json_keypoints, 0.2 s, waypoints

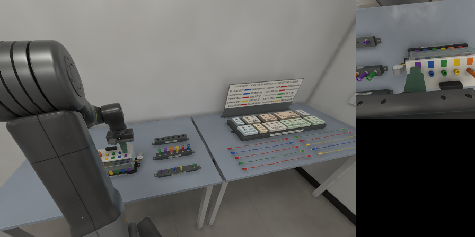R 428 -176 175, 1 1 -100, 50 87 1, 0. Base. Camera -103 -60 691, 62 -55 -56, -67 -74 0
{"arm": {"points": [426.7, -177.1, 295.1, 422.8, -185.0, 175.0, 432.7, -167.7, 175.2]}, "base": [0.0, 0.0, 0.000]}

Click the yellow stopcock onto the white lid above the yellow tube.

{"arm": {"points": [393.6, -216.9, 282.1, 383.2, -235.1, 162.1, 404.1, -198.6, 162.1]}}
